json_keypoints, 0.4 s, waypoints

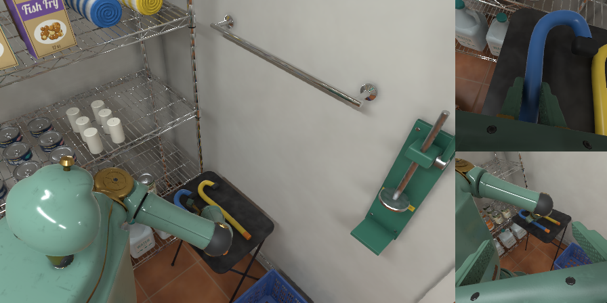R 359 -75 1151, -10 91 -40, 99 12 3, 110. L 227 509 640, -50 46 -73, 67 74 0, 23. Camera 429 -278 1826, -5 71 -70, 100 8 1
{"right": {"points": [371.2, -184.0, 1199.3, 294.8, -82.6, 1149.3, 423.8, -66.8, 1153.3]}, "left": {"points": [286.9, 454.0, 727.6, 241.0, 525.0, 639.8, 212.1, 493.4, 639.8]}}

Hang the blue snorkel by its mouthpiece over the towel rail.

{"right": {"points": [371.1, -184.1, 1199.2, 294.7, -82.6, 1149.2, 423.7, -66.8, 1153.3]}, "left": {"points": [323.2, 493.3, 834.3, 260.4, 576.7, 774.3, 246.2, 562.7, 773.1]}}
